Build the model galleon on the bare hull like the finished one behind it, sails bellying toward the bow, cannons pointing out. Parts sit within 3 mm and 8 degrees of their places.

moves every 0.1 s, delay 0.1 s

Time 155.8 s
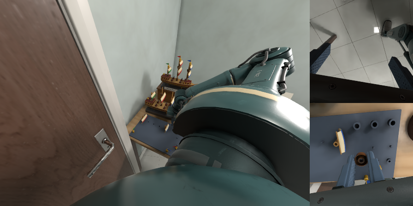C542 R533629350500600501594501466022e592533331 L424641160500600500566500575110e458538114 E451541

R499464537500508500500
R499466538500509500500
R499466538500509500500
R499466539500509500500
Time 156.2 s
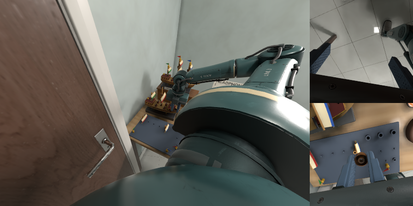C542 R533613366499600501589501454022e594530329 L424641160500600500566500575110e458538114 E451541

R499466539500509500500
R499466539500509500500
R500467538500508499500
R500470536501508499500
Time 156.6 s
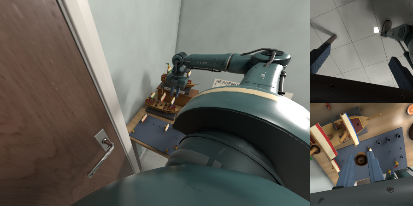C542 R533597383499600500581501442022e591535333 L424641160500600500566500575110e458538114 E451541

R499485525501506500500
R499500512
R500504504
R501502501
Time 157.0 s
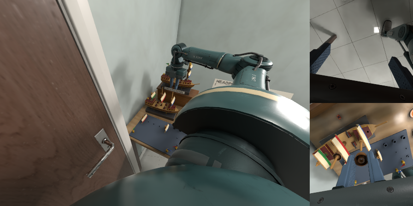C542 R533592392499600501577501437022e586540337 L424641160500600500566500575110e458538114 E451541

hold
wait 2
R500502500
R499503500
R499504500
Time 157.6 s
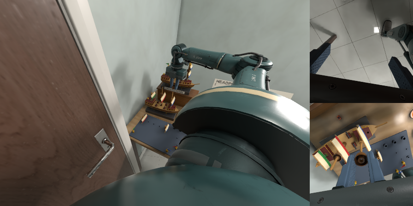C542 R533592392499600501577501437022e586540338 L424641160500600500566500575110e458538114 E451541

R500505500
R500505500
R500505500
R500505500
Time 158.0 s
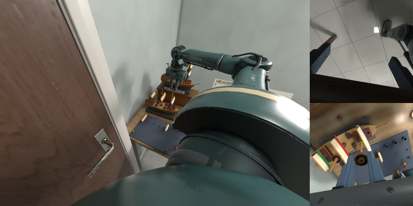C542 R533594392499600501577501437022e586540338 L424641160500600500566500575110e458538114 E451541

R500505500
R500505500
R500505500
R500505500
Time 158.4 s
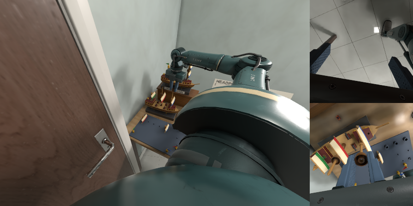C542 R533596392499600501577501437022e586540338 L424641160500600500566500575110e458538114 E451541

R500505500
R500505500
R500505500
R500505500
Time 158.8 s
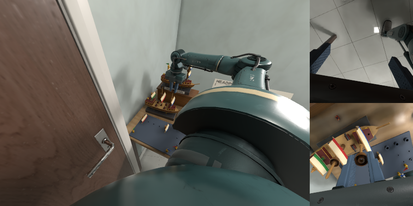C542 R533599392499600501577501437022e585540338 L424641160500600500566500575110e458538114 E451541

R500504500
hold
R500501500
hold
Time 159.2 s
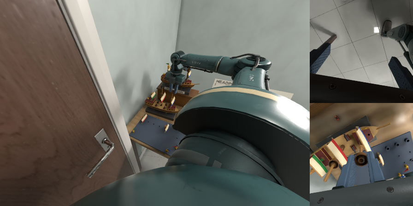C542 R533600392499600501577501437022e585540338 L424641160500600500566500575110e458538114 E451541

hold
R500507500
R500514500
R500519500
R499521501
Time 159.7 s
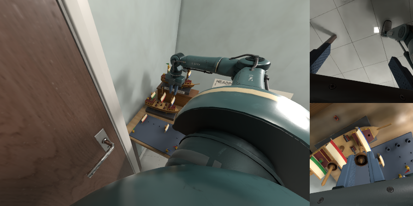C542 R533604392499600501577501437022e585541338 L424641160500600500566500575110e458538114 E451541

R499519501
R500515500
R500510500
R500505500500500500510
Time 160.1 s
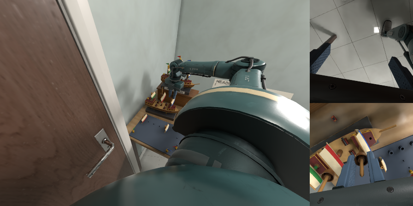C542 R533612392499600501577501437022e584542339 L424641160500600500566500575110e458538114 E451541

hold
hold
hold
hold
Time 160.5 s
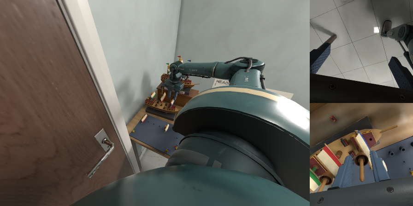C542 R533613392499600501577501437032e584543339 L424641160500600500566500575110e458538114 E451541

hold
R500492500
R500483500
R500470500
R499464497
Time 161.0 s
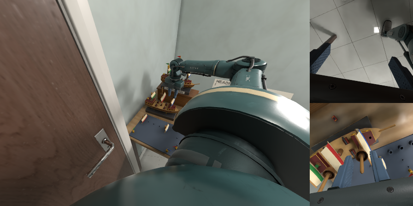C542 R533608392500600501577501437032e584542339 L424641160500600500566500575110e458538114 E451541

R496480487500499500500
R493505475500497501500
R492524468500495501500
R491535466500494501496
